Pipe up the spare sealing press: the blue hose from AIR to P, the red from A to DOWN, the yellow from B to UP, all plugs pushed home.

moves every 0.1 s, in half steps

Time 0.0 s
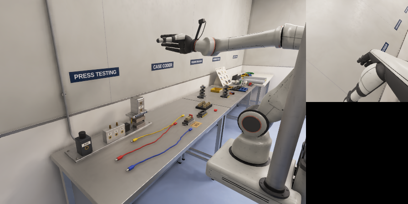C518 R515487499402497519519486597136t521485675i530648677m506649678r482650673l460647646e643498380

hold
Ri499500500m500498500
Ri497500500m500473498r500485502l500497502
Ri494500500m501437479r501441491l502469509
Ri493500499m502424446r502417458l509424494
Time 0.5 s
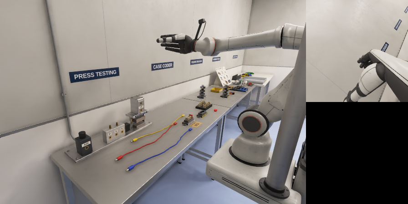C518 R515487499402497519519486597126t521485675i527648677m506615673r482625674l461637651e643498380

Rm503446440r503431425l510415454
Rm502479458r502470436l506447436
Rl501486452
Rm500499491r501500492l500500482
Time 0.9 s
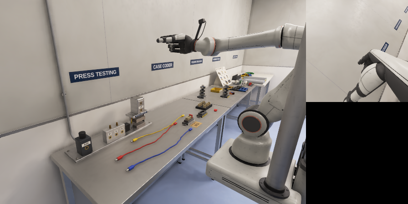C518 R515487499402497519519486597097t521484675i522643678m509562613r485557599l469553598e643498380

Rm500500494r501500497l501500495
Rl501500497 B499502499
B496509495
Rl501501498 B492519491
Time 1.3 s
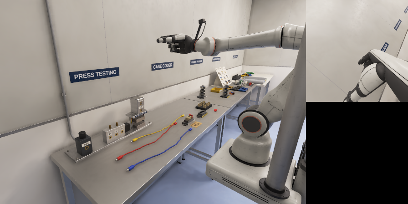C518 R515487499402497519519486597097t521484675i522643678m509562606r486557594l470554587e642498379

B488528486
Rl500501498 B485536482
B483543478
Rl500501499 B480550475
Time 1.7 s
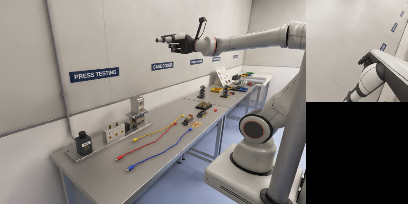C518 R515487489403497524524486596097t521484675i522643678m509562606r486557594l470555585e635498363

B478556472
B477559471
R501500502 B476562469
B475563468
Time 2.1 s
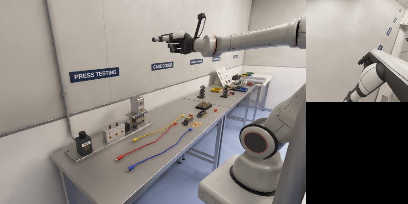C518 R511487473405497533533486594097t521484675i522643678m509562606r486557594l470556585e620498337

B475563468
B476562469
B477559470
B478556471
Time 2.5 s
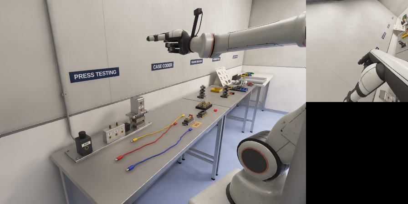C518 R507487457409497541541486590097t521484675i522643678m509562606r486557594l470556585e603498311

B480550475
B482544478
B485536482
B489527486
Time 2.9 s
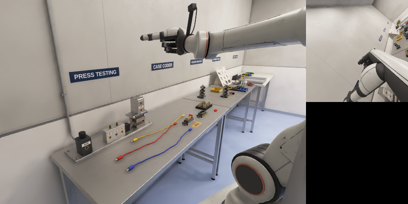C518 R503487445412497548547486587097t521484675i522643678m509562606r486557594l470556585e588498294

B492518490
B496509495
hold
hold
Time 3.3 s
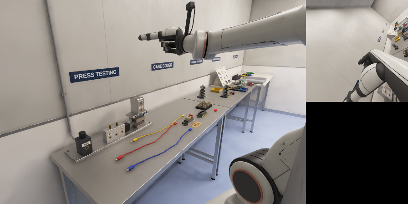C518 R502487443413497549549486586097t521484675i522643678m509562606r486557594l470556585e584498289

hold
hold
hold
hold
R500504500i500501500
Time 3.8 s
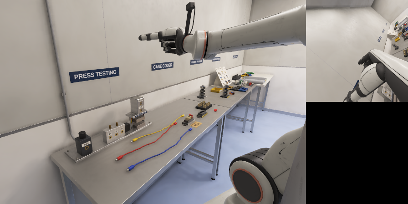C518 R502487443413498549549486586097t521484675i522643678m509562606r486557594l470556585e585498289

R496522500501498493500t500506501i500496500
R490542498502498486500t500511501i500490500
R486562498503496479500t500514501i500488500
R480574496503494474500t500513500i500489499
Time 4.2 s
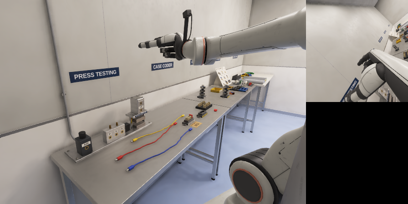C518 R500496442412505548546480587081t522495677i522633678m509562606r486557594l470556585e584497290

R479582497503492470500t500513500i500488500
R476584496502490468500t499513500i499488500
R476584496502490466500t499513500i499487499
R478580495503488465500t500511500i500488493
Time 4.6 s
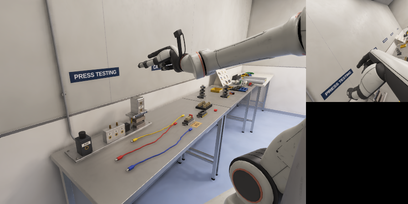C518 R495516441413525543534469589056t521512677i521617678m509562606r486557594l470556585e583496293

R479572497503488465500t501509498i501488485
R479570499503488465500t500509492i502488481
R479568497506486466500t501510484i502490487
R480570496506484466500i502490494
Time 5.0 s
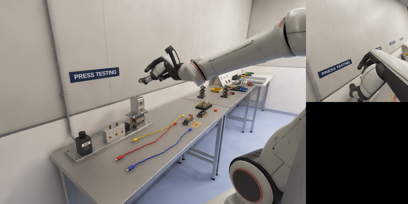C518 R491532440419546536516458590034t522526668i523600658m509562606r486557594l470556585e580493297

R479574499503482470500t500504490i501492499
R477584498500478473500t501507492
R475594499493478481500t502511495
R475598499487480486500t502510497
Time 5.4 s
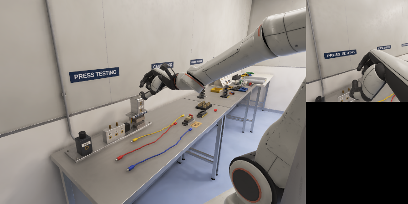C518 R486551439425562524494457590021t523535656i524592657m509562606r486557594l470556585e575490307

R476600500484480490500t499498502i500496499m500500499
R476602500481480489500t500506496i502488495m500500496r500501497l500500497
R476598500482480486500t501503499i500500499m500500501r499500500l501500500
R473596500486478485500t501507497i500497499m500500501r500500499l500500499
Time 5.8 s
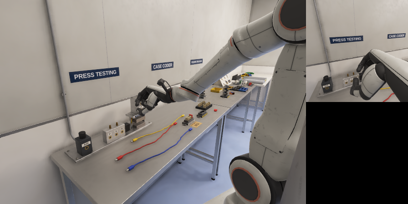C518 R480574438429570504477470593011t524542653i526586654m509562603r486557592l470556583e568487324

R473598500487474482500t501500501i499506502m500500502r500500501l500500501
R473596500489472481500r500500501
R473594500491472480500
R473590500493470481500
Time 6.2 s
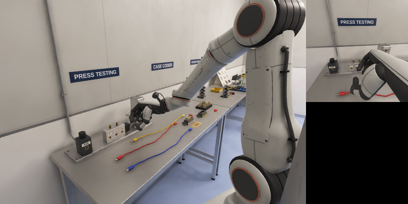C518 R475593437439578486457482588013t525542654i525591656m509562605r486557594l469556584e560489345

R476586500494470483500
R476584500497470484500
R477576498497472484500
R479566499498476486500
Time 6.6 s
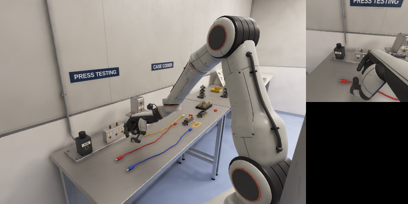C518 R470615436457585468434495575013t525542654i525591656m509562605r486557594l469556584e552496363

R484554499499480489500
R486544498498484492500
R493524499500490496500
hold
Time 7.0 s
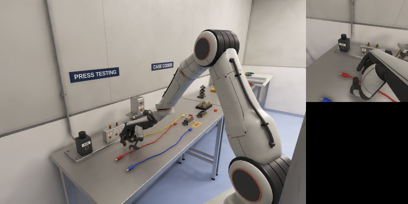C518 R467626435468586462424501565013t525542654i525591656m509562605r486557594l469556584e547502372

hold
hold
hold
hold
R502496499
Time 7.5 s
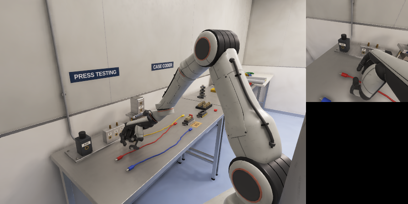C518 R467625435467587462425500566013t525542654i525591656m509562605r486557594l469556584e547501372

hold
hold
hold
R490502483
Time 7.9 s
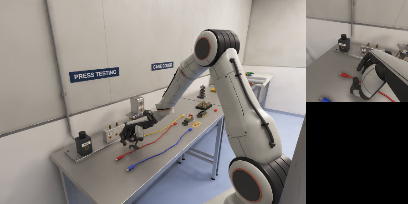C518 R467625435467587462425500566013t525542654i525591656m509562605r486557594l469556584e547501372

R477508465
R468514456
R469518457
R475528466
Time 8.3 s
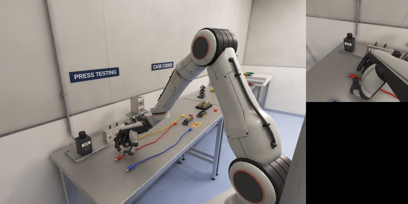C518 R460629426468587462424500566013t525542654i525591656m509562605r486557594l469556584e544501370

R484534476501500502500
R495532489
R500522496
R502512499
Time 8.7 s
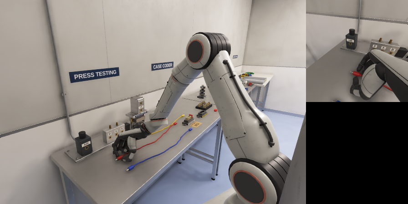C518 R459635424467587462424500566013t525542654i525591656m509562605r486557594l469556584e541503372

hold
Rt499500501
Ri499501501
Rt499503501i500499501
Rt499505501i500496501
hold
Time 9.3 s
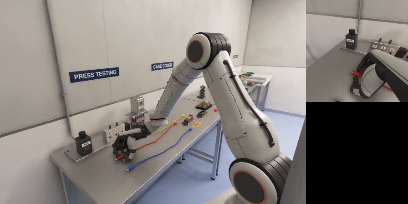C518 R459635425467587463425500566009t526545655i525589656m509562605r486557594l469556584e541503372

Ri500496500
Rt498502500i500495500
hold
Rt498503500i500496501
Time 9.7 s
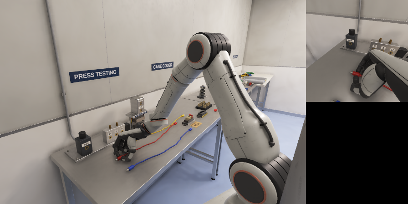C518 R459635424467587463425500566004t526547654i525585656m509562605r486557594l469556584e541503372

Ri501496500
Rt499503500i501495500
Rt500503498i501496498r500500499
Rt501514493i503486492m500500497r500501496l501500497
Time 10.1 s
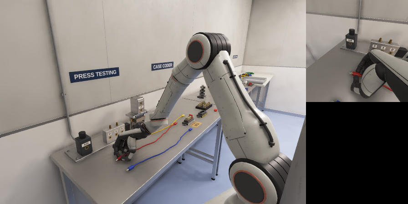C518 R459635425467587463425500566001t526549654i526581656m509562605r486557593l469556584e541503372

Rt502524487i504478485m500500495r500500496l501501496
Rt503527486i505475484r500500496
Rt503527486m500500495r500500496l501501496
Rm500500496r500500496
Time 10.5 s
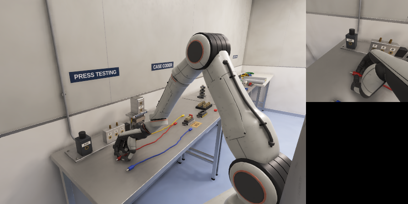C518 R459635424467587463425500566000t526551653i526580655m509562598r486557588l470557579e541503372

Rm500500496r500501496l501501497
Rm500500496r500501496l500501497
R503498501m500500496r500501496l500501497
R511490508m500500496r499501496l500501497
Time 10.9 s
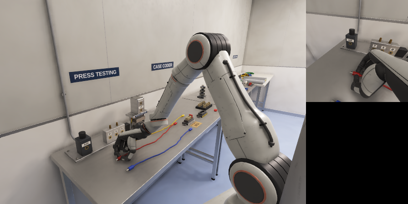C518 R459635425467587463424500566000t526551653i526580655m509562593r486558583l470558575e541503372

R520484519m500501496l500501497
R532480535t503525487i505477486r499501497
R542484546t502521489i504480489m500501497r500501497l500501498
R551492556t501517492i503484492m500501496r500501497l500501497
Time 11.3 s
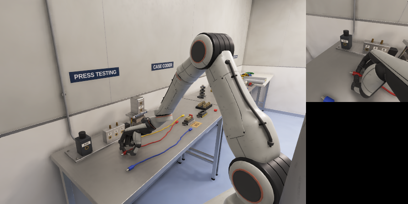C518 R466632433467587463425499566000t525551654i526580656m509563589r486559579l469560572e545503374

R555498560t501513494i502487494m500501497r500502498
R554504556m500502499l500500499
R545508547m500501501r499502500l500500501
R532512535t502516492i503484491m500500502r499501501
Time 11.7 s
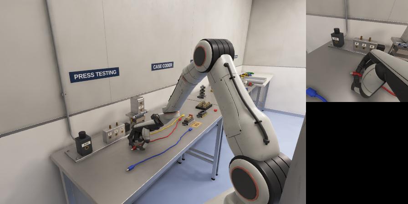C518 R477634445467586462425499566000t525551654i526581656m509565587r485561578l468560571e549507381

R522512523t503519490i504482489
R512508512t503522488i505479487
Rt502518491i503483490m500500499r500501499
Rt502513494i503487493l501500499
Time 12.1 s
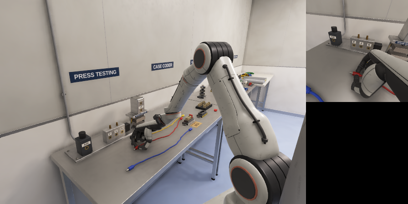C518 R479635447467587462424500566000t525551654i526580656m509564588r485562578l468560571e550509383

Rt501511495i502489494l501500500
Rt501509496i502491496
Rt500503499i500497499l500500501
R501500497t500499500i500501500
hold
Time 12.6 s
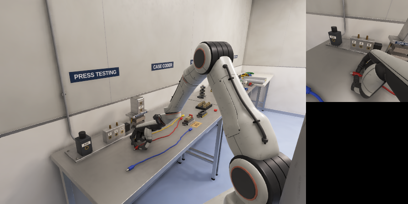C518 R479635447467587463425500566002t525550654i526582656m509564587r485562578l468560571e550509383

Rt500499500i500501500
Rt500498500i500502500
Rt500494500i499507500m500499504r500499502l501499502
Rt499491501i498510500m500499508r500497508l502496504
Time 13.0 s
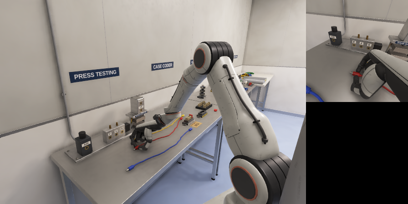C518 R479635447467587463425500566004t525548654i526584656m509564587r485562578l468560571e550509383

Rt499490501i498510500m500501510r500498506l502497508
Ri499507500m500500509r500498509l501499504
Rt499495501i499504501m500499508r500500505l501497504
Rm500498506r500501504l501499506
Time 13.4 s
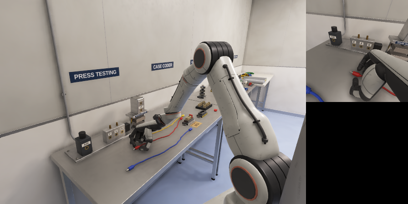C518 R479635447467587463425500566018t525539654i524594656m509563601r486558589l469556579e550509383

Rt499502501m500499505r500499505l501499506
R502498499t500509499i500497499m500500501r500498503l501501502
R502494499t501515496i502490496m500500496r500499498l501501497
R501484497t502519493i503484493r500500496
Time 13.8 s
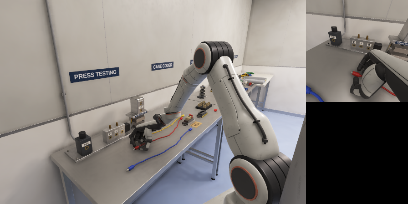C518 R479635447467587462425500566009t525546653i525591655m509562603r486557592l470556583e550508383

R502472495t501515494i502487494m500500495r500500496l501501496
R503462488t499490504i499506505m500500503r500500503l500500503
R506458475498502501500t498487504i498507505m500499505r500500503l500499504
R509462454t499486504i498508505r500500503
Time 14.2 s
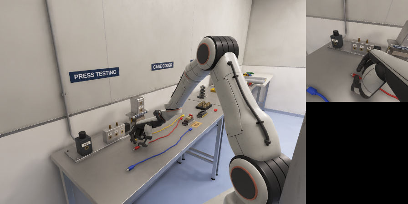C518 R479628445466586463425499566009t524545654i525590656m509561603r486558592l470556583e551504378

R515474433498504501500t500495501i500502501m499500503r500500502l500500502
R515486420498506501500t500501500i500499499
R517490414
R516494422499502498500m500501500
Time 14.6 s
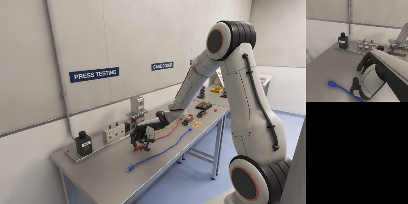C518 R482624428464586464428499569014t524541655i524592657m508561605r486558594l469556585e555496365

R516494431499502498500
R513496439500502500500
R510496451
R505498473
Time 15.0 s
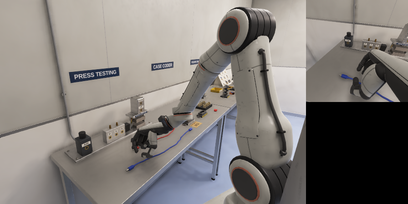C518 R485623415464587465429499571014t524542655i524592657m509562605r486558594l469556585e557492354

hold
R502500499
R502500499499500498500
hold
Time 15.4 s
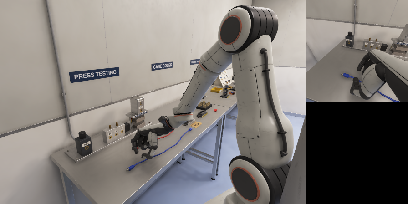C518 R485623414465587465429500570014t524542655i524592657m509562605r486558594l469556585e557491354

hold
R488506488
R475516474
R466524465
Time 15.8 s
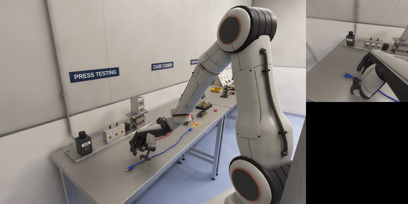C518 R482625412465587464429500570014t524542655i524592657m509562605r486558594l469556585e556492354

R464528466501500502500
R475532474
R485538483
R494532492
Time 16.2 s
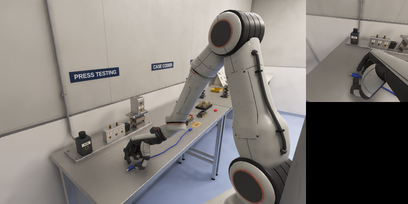C518 R476632406465587464429500570014t524542655i524592657m509562605r486558594l469556585e552494357

R499524498
R502512499
R502506499500500500500
hold
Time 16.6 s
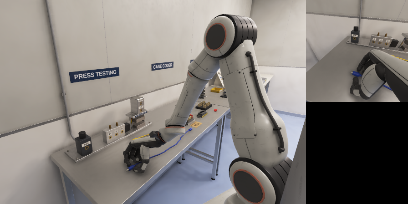C518 R475635406465587464429500570013t525542654i525591656m509562605r486558594l469556585e550495360

hold
Rt499504500i500496500
hold
hold
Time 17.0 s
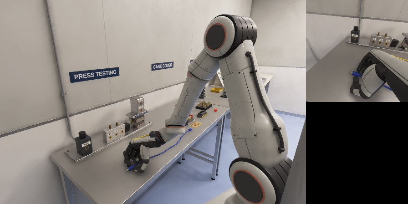C518 R475635406465587464429500570010t525544654i525589656m509562605r486558594l469556585e550495360

Ri500496501
Rt499502501
Rt499502501i501496501
Rt499503500i501496500
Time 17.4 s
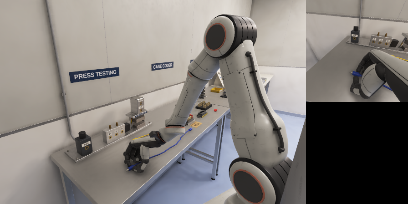C518 R475635406465587464429500570006t526546654i525585656m509562605r486558594l469556585e550495360

Rt499504500i501495500
Ri500496500
Rt498499500i499501500
Rt499509496i501491495m500500498r500500498l501500498
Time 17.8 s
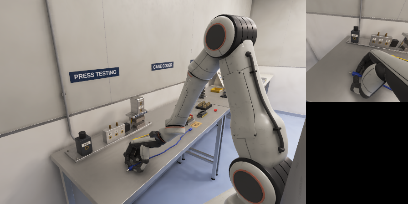C518 R475635406465587464429500570002t526548654i526582656m509562605r486558594l469556585e550495360

Rt501520490i503482489m500500495r500500496l501501496
Rt503527486i506475484r500500496
Ri505476485m500500495r500500496l501501496
Rt502527486i505475485m500500496r500500496l501501497
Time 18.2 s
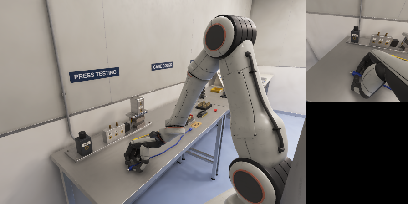C518 R475636406465587464429500570000t526550653i526580654m509562601r486558590l470557581e550495360

Rm500500496r500501496l501501497
Rm500500496r500501496l500501497
R502502499t503527486m500500496r500501496l500501497
Rm500500496r499501496l500501497
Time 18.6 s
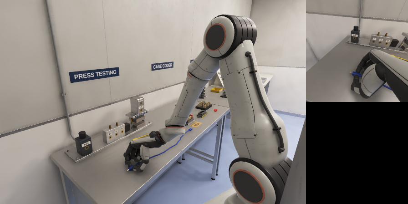C518 R476635406465587464429500570000t526550653i527579655m509562594r486558584l470558576e550495360

R502494499m500500496r499501496l500501497
R499480498
R496468500499504498500t503525486i505476485m500501497r500502498l500501498
R488460503499512494500t502521489i504480488m500501497r500502498l500501497
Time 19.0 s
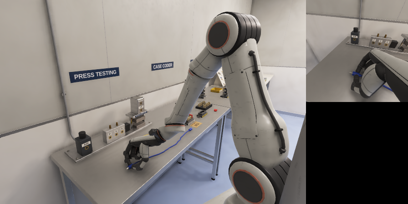C518 R475632406465587464430501571000t526551654i526580655m509562590r486560580l469560573e551493357

R478464506500520491500t501517492i503484491m500502498r500502498
R471470505499526489500t502520490i504481489l500500499
R468478507499530489500t503523488i505479487
R464482508500534491500t503526486i505476485l501499501
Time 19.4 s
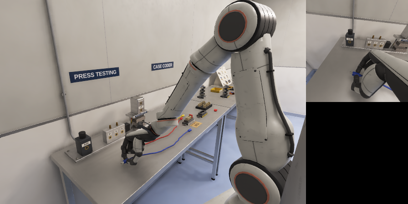C518 R469626408465589470444506583000t525551654i526580656m509564588r486561578l468560571e553490348

R464486508500536491500t504527485i506475484m500500501
R463488506500536491500
R464488508503536492500
R464488508504536494500
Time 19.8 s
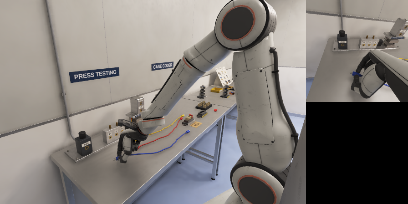C518 R461624410464591480469509595000t525551654i526580655m509564589r486561579l469559571e551490343

R465488506503538496500
R466488507503536496500
R466488507504536498500
R468490507504538498500
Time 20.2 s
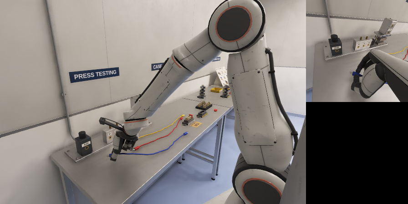C518 R453622412462592491497508600000t525551654i526580655m509564589r486561579l469559571e545491342

R469490504504536500500
R469492504505536502500
R469492506505536502500
R469492506505536502500
